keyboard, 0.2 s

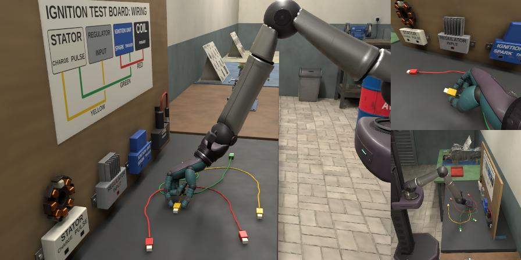R -49 502 849, -8 81 -58, -99 0 15, 9, tips 16 30 124, 16 65 125, 7 43 74, -10 40 66, -21 39 60. Base. Camera 515, 0 32 95, 100 0 0

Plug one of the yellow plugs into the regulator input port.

> x3 thumb 0 4 0 index -1 -4 0
